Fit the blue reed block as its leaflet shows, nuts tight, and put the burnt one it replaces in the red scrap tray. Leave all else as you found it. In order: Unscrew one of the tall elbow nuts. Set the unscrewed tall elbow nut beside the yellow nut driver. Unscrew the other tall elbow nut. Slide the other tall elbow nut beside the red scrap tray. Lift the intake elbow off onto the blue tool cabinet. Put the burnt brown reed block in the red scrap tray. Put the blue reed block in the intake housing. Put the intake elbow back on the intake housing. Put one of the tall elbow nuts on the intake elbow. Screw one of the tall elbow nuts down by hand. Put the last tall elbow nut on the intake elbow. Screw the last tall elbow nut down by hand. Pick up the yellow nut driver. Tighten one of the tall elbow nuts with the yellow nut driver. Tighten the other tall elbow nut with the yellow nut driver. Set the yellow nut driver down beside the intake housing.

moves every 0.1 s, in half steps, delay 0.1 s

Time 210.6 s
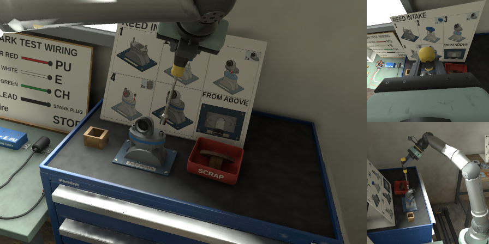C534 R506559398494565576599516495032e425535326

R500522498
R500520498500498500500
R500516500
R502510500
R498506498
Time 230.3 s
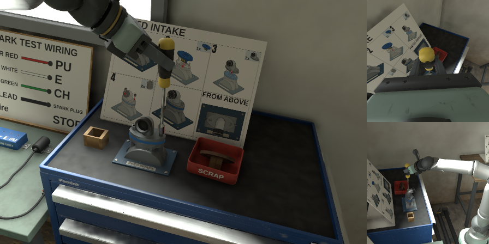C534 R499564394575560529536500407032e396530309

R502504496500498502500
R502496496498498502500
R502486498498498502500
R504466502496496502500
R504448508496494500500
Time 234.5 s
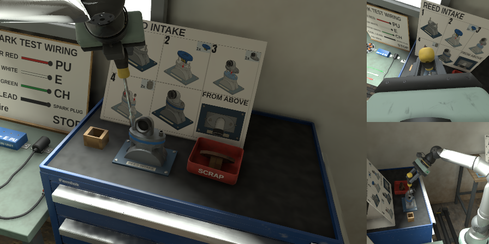C534 R474564401499565576598485514032e398530308

R518502495500500502500
R522504497500506506500
R524504495502514506500
R522506497502518506500
R518508499500522504500
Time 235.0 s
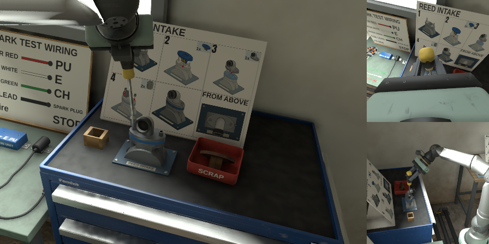C534 R477563400498564577599491510032e401530309

R516510499500524504500
R516510497502524504500
R516512495502524506500
R516512495502522508500
R510514498500514506500
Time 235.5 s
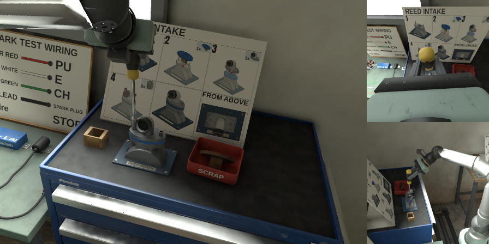C534 R481563399511561579599499487032e397530307

hold
R502514502
hold
R502512502
R502502502
R500492502496498500500
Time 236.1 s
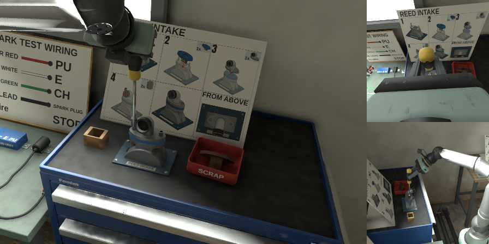C534 R482563398514560579598500483032e396530306

R492486504496490496500
R484484507496482492500
R480486509496478488500
R478486507496474488500
R476486505496472488500
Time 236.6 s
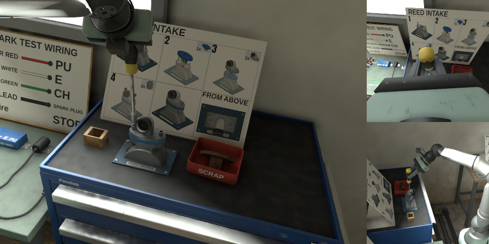C534 R479559400507563577600493497032e398530307

R478488503496472488500
R480490501498476490500
R486492499500482492500
R492500498500490496500
R496506498
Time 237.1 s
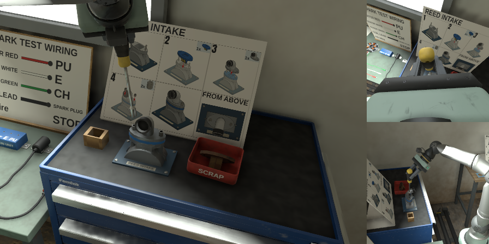C534 R473557400496565576597484519032e400530308

R498506500
hold
hold
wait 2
R502510500
R502522500
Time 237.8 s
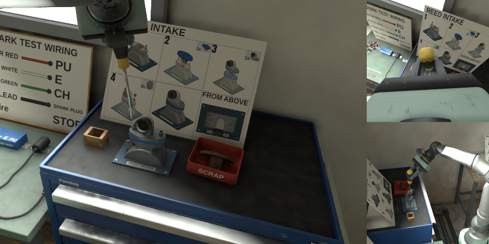C534 R473558400496565576597484519032e400530308

R500524500
R498520500
R500514500
R500510500
R504506498
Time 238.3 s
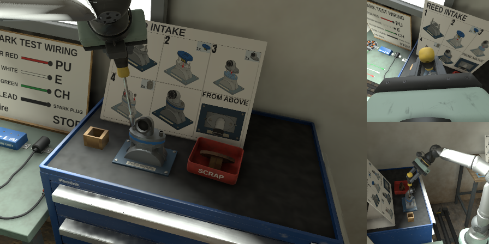C534 R473563400496565576597484519032e399530308

R508502498
R514502497500500502500
R518502497500502502500
R522504497500506506500
R524504497500512508500
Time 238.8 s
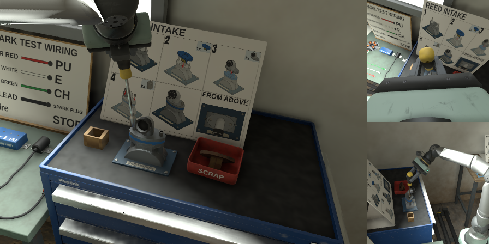C534 R476563400494564576598488519032e402530310

R522506499500518506500
R518508499500522504500
R516508499500524504500
R516510497502524506500
R516512495502524506500
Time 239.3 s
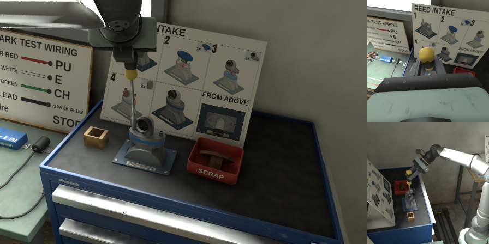C534 R479563400501562578600495503032e401530309

R516512495502522508500e484500501
R510512500500514506500
hold
R502514502
hold
